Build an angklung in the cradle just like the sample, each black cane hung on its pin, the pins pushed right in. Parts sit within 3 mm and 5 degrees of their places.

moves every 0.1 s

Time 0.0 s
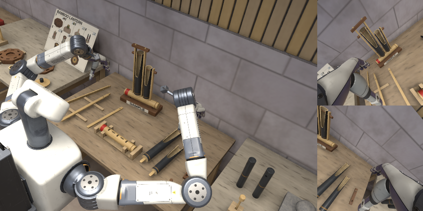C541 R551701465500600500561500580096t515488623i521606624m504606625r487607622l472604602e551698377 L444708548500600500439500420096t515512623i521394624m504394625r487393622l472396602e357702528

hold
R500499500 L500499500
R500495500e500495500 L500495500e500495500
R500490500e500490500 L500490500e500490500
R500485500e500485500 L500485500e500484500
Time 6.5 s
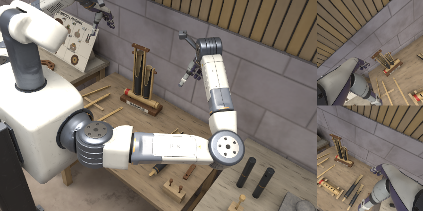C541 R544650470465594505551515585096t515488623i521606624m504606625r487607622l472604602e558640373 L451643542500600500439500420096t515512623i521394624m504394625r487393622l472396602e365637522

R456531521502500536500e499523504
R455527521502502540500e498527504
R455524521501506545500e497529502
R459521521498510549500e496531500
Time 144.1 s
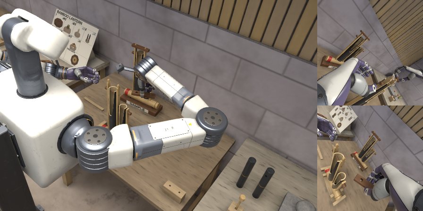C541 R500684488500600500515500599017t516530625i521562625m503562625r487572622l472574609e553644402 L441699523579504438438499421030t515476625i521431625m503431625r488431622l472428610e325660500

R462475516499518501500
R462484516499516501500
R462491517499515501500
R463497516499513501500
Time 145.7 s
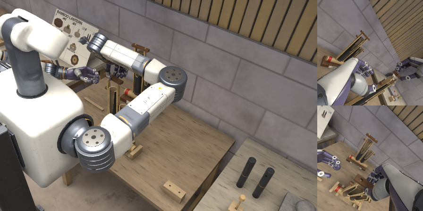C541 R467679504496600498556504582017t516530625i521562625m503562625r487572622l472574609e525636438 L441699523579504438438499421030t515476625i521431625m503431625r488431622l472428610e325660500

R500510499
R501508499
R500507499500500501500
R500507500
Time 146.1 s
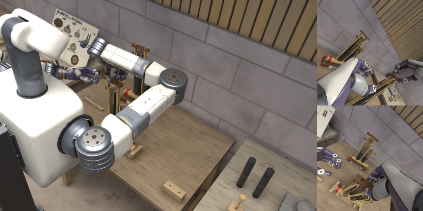C541 R467682503496600499556503583017t516530625i521562625m503562625r487572622l472574609e526638438 L441699523579504438438499421030t515476625i521431625m503431625r488431622l472428610e325660500

R500508500
R500508500
R500508500
R499508500
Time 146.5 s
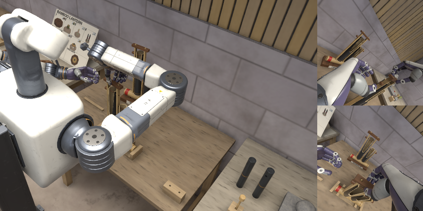C541 R467686504495600499556503583017t516530625i521562625m503562625r487572622l472574609e526640438 L441699523579504438438499421030t515476625i521431625m503431625r488431622l472428610e325660500

R499506500
hold
hold
Rt499501500i500500501m500500501 Lt500512500i500488500m501488500r500488500l501488500
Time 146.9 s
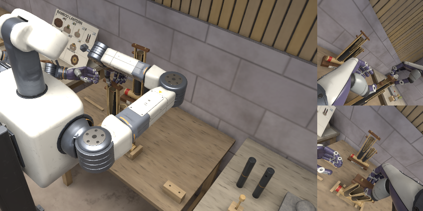C541 R467687503495600499556503583017t516530624i521562625m503562624r487572622l472574609e526641438 L441699523579504438438499421030t515476625i521431625m503431625r488431622l472428610e325660500

Rt500501500i500500501m500500501 Lt500516500i500483500m501484500r500484500l501484500
Rt500498500i500502500m500502500r500502500l500502500 Lr500485500
Rt500496500i500503499m500504499r500505500l500505500 Lm500493500l500494499
Rt500490500i500511499m500510499r500510500l500511500
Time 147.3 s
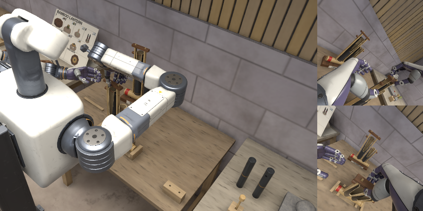C541 R467687504495600499556503583022t516527625i521565625m503564625r487574622l472576609e526641438 L441699523579504438438499421061t515491625i521415625m504415625r488415622l473413610e325660500

Rt500479500i500521500m500517501r500518500l500519498
Rt500483500m501518501r500513499l500513499
Rm501513500r500504499l501500500
Rl501495501
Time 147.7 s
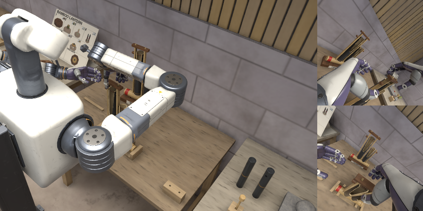C541 R467687504495600499556503583060t516509625i521585626m504583625r487588621l472591608e526641438 L441699523579504438438499421062t515491625i521415625m504414626r488414622l472412609e325660500

hold
hold
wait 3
R500497500 L497500503
R500492500 L490500507
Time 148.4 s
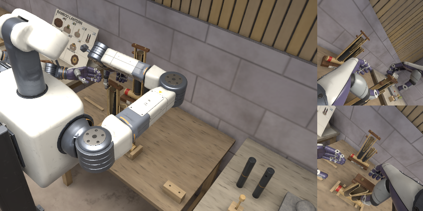C541 R467687504495600499556503583063t516508625i521585625m504585625r487586621l473588609e526641438 L440699524579504438438499421062t515491625i521415625m504414626r488414622l472412609e325660500

R500488500 L483499512
R500486500 L479499514
R505485496e504490496 L478499515
R513482491e511487490 L478499516
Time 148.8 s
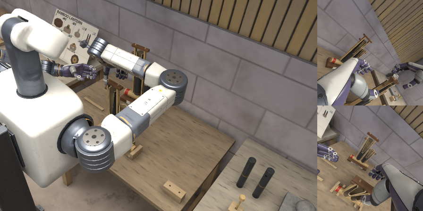C541 R467682503495600499556503583063t516508625i521585625m504585625r487586621l473588609e526638438 L433699529579504438438499421062t515491625i521415625m504414626r488414622l472412609e324658499

R522479485 L481499515
R528477480 L486499511
R532476478 L491499507
R532476477
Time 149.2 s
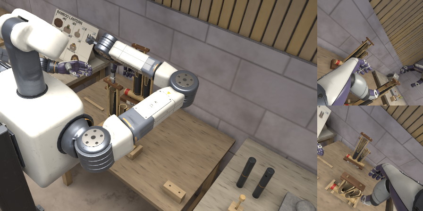C541 R477673496495600500556503583063t516508625i521585625m504585625r487586621l473588609e534634429 L427698534579504438438499421062t515491625i521415625m504414626r488414622l472412609e323656498

R531476478
R530477479
R525481482e518492475
R518487487e512492481
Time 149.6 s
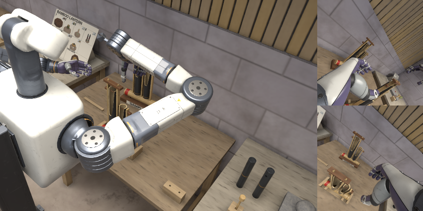C541 R488664487495600500556503583063t516508625i521585625m504585625r487586621l473588609e543631418 L427698534579504438438499421062t515491625i521415625m504414626r488414622l472412609e323656498

R510492493
R504497498
hold
hold
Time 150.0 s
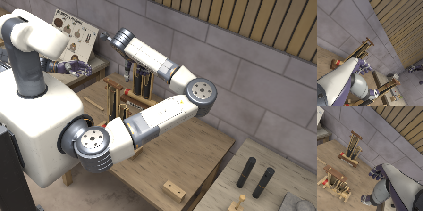C541 R491662485495600499556503583063t516508625i521585625m504585625r487586621l473588609e544630415 L427698534579504438438499421062t515491625i521415625m504414626r488414622l472412609e323657498

hold
hold
hold
hold
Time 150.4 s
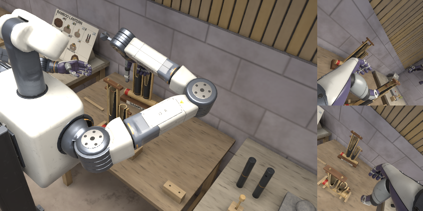C541 R491662485495600499556503583063t516508625i521585625m504585625r487586621l473588609e544630415 L427698534579504438438499421062t515491625i521415625m504414626r488414622l472412609e323657498

hold
hold
hold
hold
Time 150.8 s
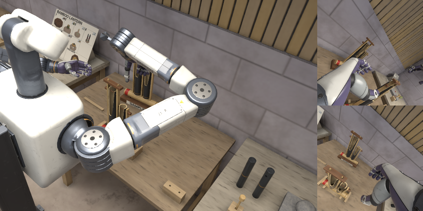C541 R491662485495600499556503583063t516508625i521585625m504585625r487586621l473588609e544630415 L427698534579504438438499421062t515491625i521415625m504414626r488414622l472412609e323657498

done
